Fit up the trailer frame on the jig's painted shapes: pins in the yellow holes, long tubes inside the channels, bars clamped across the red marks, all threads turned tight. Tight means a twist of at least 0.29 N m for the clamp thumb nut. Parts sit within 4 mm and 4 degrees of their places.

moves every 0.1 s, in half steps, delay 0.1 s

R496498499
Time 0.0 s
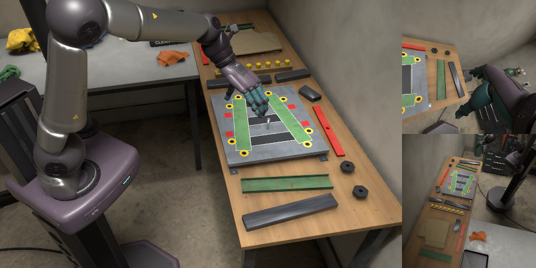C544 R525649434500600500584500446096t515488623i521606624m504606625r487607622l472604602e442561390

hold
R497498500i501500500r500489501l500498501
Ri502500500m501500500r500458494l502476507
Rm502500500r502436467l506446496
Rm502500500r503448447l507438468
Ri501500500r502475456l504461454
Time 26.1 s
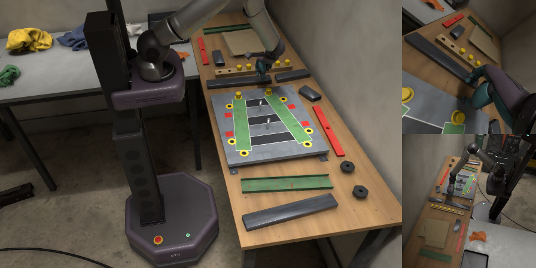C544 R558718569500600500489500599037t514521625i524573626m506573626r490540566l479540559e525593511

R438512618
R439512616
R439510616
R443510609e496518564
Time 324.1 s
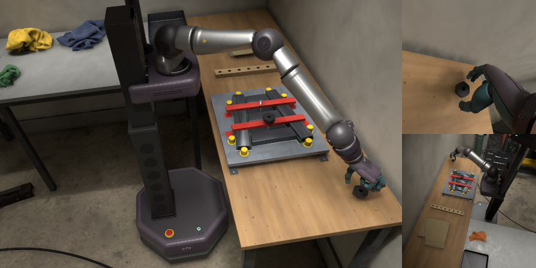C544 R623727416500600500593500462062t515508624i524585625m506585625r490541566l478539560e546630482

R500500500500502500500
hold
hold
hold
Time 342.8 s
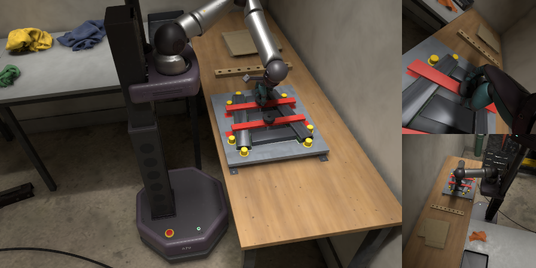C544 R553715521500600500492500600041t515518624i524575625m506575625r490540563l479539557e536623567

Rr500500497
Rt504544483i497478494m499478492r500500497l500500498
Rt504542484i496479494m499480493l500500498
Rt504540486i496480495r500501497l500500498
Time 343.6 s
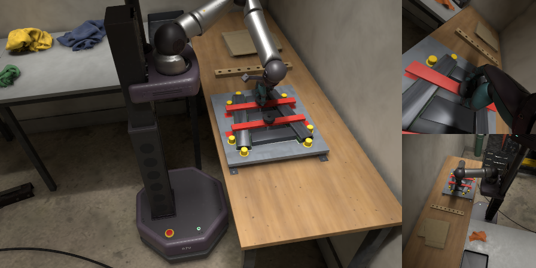C544 R553715521500600500499500600041t515518624i524574625m506574625r490541557l479541552e535622567

R498500499501570498500t504537488l500501499
R498498499500572500500i497482495r500501499e486476507
R498498499500572500500
R498500499500572500500
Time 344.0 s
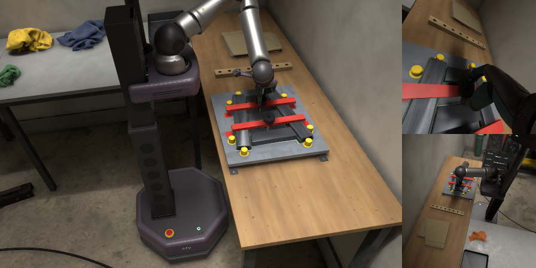C544 R553715521500600500535500594041t515518624i524574625m506574625r490542557l478542551e534617567

R498498499501572498500e475472518
R498498499501572498500t504538487i498481495
R498498499500572500500
R498498499500572500500
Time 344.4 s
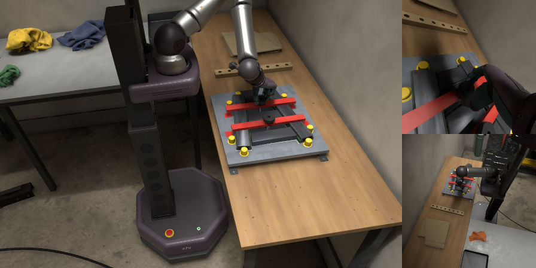C544 R553715521500600500575500567041t515518624i524574625m506574625r490542556l478542551e530613570

R498498499500572500500
R498498499498572499500
R498498499498572499500
R498498499498572499500
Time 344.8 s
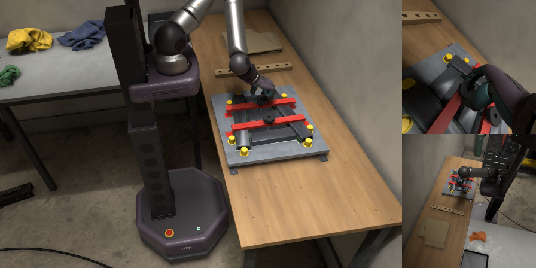C544 R553715521500600500596500529041t514518624i524574625m506574625r490542556l478542551e523606574

R498498499501572498500
R500498497501572498500
R500498497500570500500t508538487e431488539
R498498496500556500500e437500541
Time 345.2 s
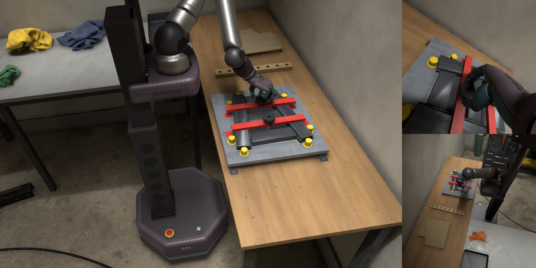C544 R553715522500600501599500487041t510518624i525574625m506575625r490542556l478542551e512601580

R498500496500486500500t513537488e515502492
hold
Rt515537488m499479493r500501500
R498498499
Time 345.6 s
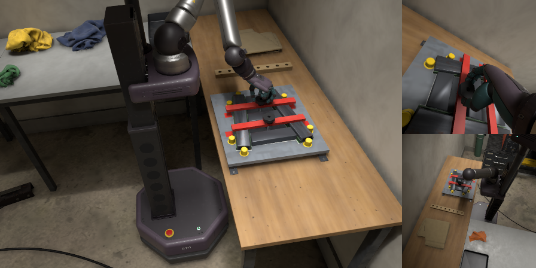C544 R553715521500600501599500486041t513518624i525574625m506574625r490542556l478542551e511601581

Rm499482494
R499500502501504498500
R497500500501514498500
R497500500500524500500e473502517
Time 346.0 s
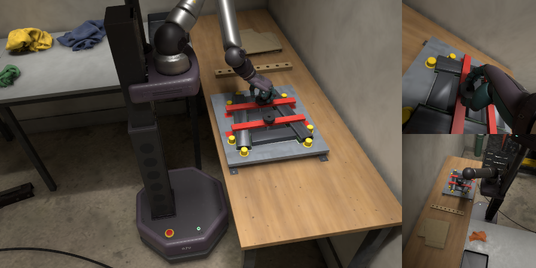C544 R553715521500600501599500487041t514518624i525574625m506574625r490543556l478542551e511600580

R498500499500530500500e463508529
R498498499500530500500t512538487m500481493e460512532
hold
R498498499500512500500
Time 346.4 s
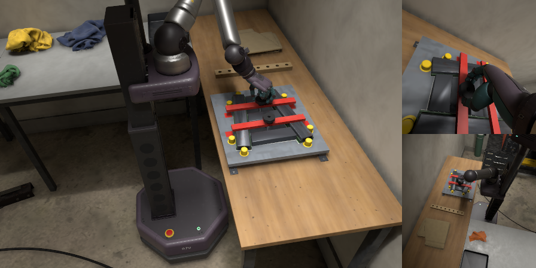C544 R553715522500600501596500472041t512518624i525574625m506575625r490543556l478542551e506601584

hold
Rt513539486i496481495
hold
R498500499500506500500
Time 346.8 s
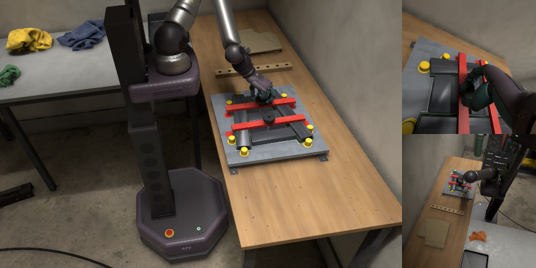C544 R553715522500600501595500469041t512518624i524574625m507575625r490543556l478542551e505602585

R498500499500518500500e481500510
R498498499500528500500e473500514
Rt513540486i497480495m499480493
R498498499501514498500
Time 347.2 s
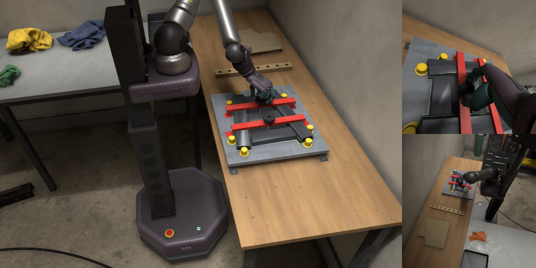C544 R553715522500600500592500461041t513518624i524574625m507575625r490543556l478542551e503602586

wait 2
Rt513536489i497482496m499482494
Rt507517497i499492499m500492498
Rt500499500i500501500m500501500e492504506
Rt500497500i500503500m500502500
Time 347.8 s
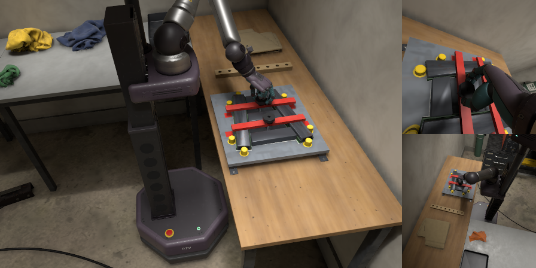C544 R553715522500600501591500458042t512518624i524574625m506575625r490543556l478542551e502602587

Rt501496500i500504500m500504500
Rt502489500i499511500m500510500r500499502l500499501
Rt502492500i500509500m500510500r500498506l501498505
Rt502496500i500504500m500504500r500499504l500499504
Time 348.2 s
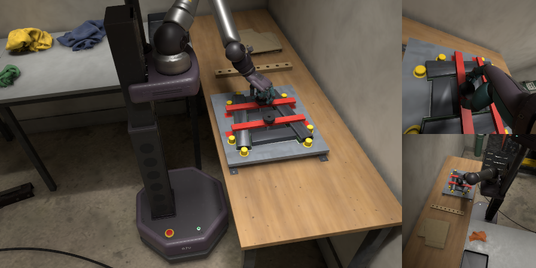C544 R553715522500600501590500457052t513513624i524580626m506581625r490543556l478542551e501603588

Rt502501500m500499500r500497504l500499503
Rm500497500r500498504l500500502
Re494508508
Rt500501500
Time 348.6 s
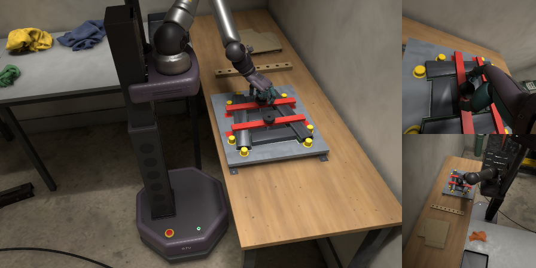C544 R553715522500600501590500457060t515509624i524584626m506585626r490540562l478540555e501603588

R497498497r500500502l500500502e490514512
Rr500501501e490514512
Rr500501501e488514514
R498490499l501500501
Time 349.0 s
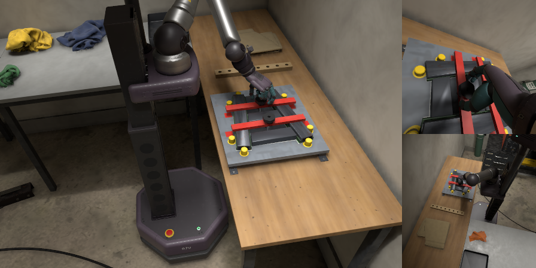C544 R553715522500600501590500457059t515510624i524584626m506584626r490540565l478540558e499605589

R500478497500500500500t500497500i500502500m500503500
R493452496t500486500i500514500m500514500
R485424496t500478499i499518500m500522500l500499501
R467398496
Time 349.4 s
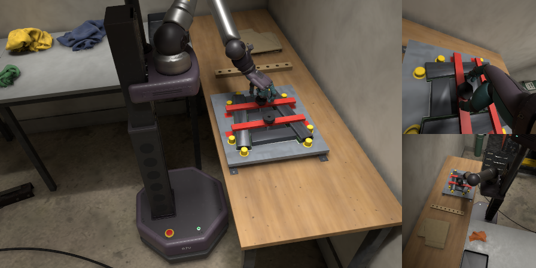C544 R553711522500600501590500457067t515506625i524588626m506588626r490540566l479540559e497601588

R451386496i500509498
R440388494
R438396493
R448418493
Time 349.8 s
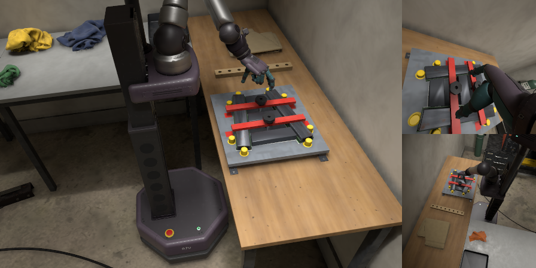C544 R547693521501600501590500457096t515488623i524603625m506606626r490540566l479539559e481576574

R461444494
R477470496
R488486498
hold
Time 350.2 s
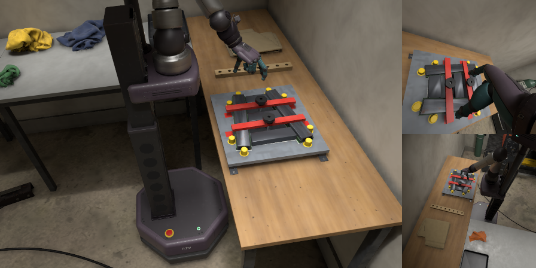C544 R539681520501600501590500457096t515488623i524602625m506606626r490540566l479539559e464560550

hold
hold
hold
hold
